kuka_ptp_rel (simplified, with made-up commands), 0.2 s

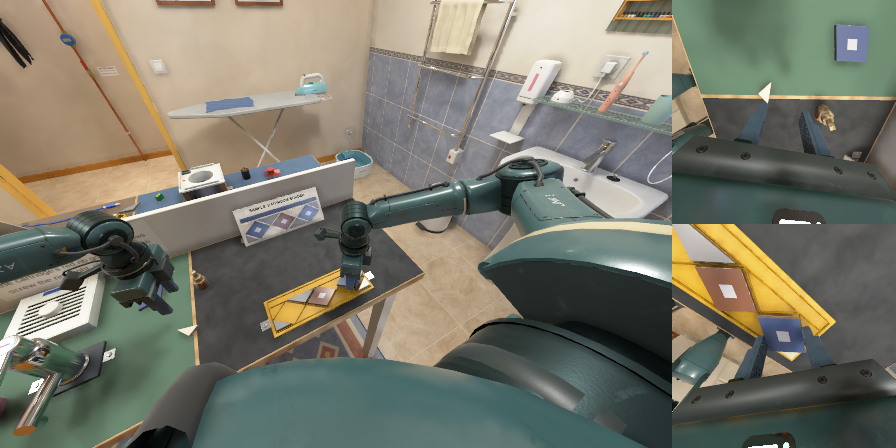R joints 70 57 -97 114 70 -74 9, 380 -240 885, 0 0 -100, 79 -62 0, 50. L joints 94 33 -113 89 -86 69 -49, 497 168 943, -1 0 -100, 97 -23 -1, 45. Torso joints 475. Base. Camera 101 -40 1407, 63 -35 -69, -48 -88 0

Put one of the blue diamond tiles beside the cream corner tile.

R: PTP_REL {A1 -0.52, A2 -0.01, A3 -0.14, A4 -0.35, A5 -0.44, A6 0.50, A7 -0.15}
R: GRIP(42.8)
